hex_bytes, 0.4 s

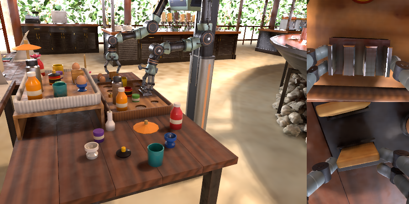R -299 436 1705, -1 100 -1, -98 -1 -22, 52, tips 0 -35 146, 12 35 146, -12 34 146. L -34 429 1301, -24 97 -9, -36 0 93, 77, tips 0 49 146, 12 -44 147, -12 -44 147. Base. Camera 1259, 1 37 93, 100 -3 0

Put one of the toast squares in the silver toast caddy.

800800800800800800B8580082F7F58007DD8038007F08017E57FF864800800800828800800800800800800800800800800800800
